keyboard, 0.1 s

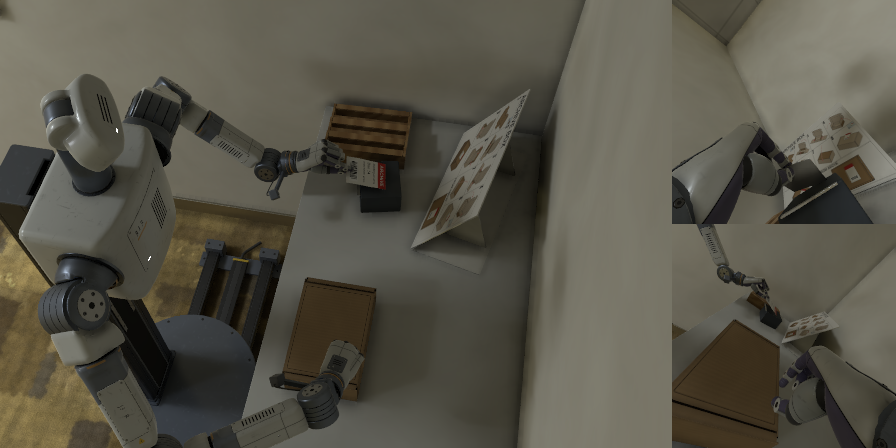R -33 1646 654, 11 95 29, 34 -31 89, 6, tips 15 31 125, 15 62 125, 6 44 74, -10 40 66, -21 39 59. L -12 1665 1199, 94 33 -10, -33 94 4, 0, tips 15 -39 124, 17 -49 125, 6 -43 66, -10 -41 58, -21 -40 54. Camera 1793, -2 85 52, 100 3 0

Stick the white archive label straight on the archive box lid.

R> x1 L> a4 r4 s19 e1
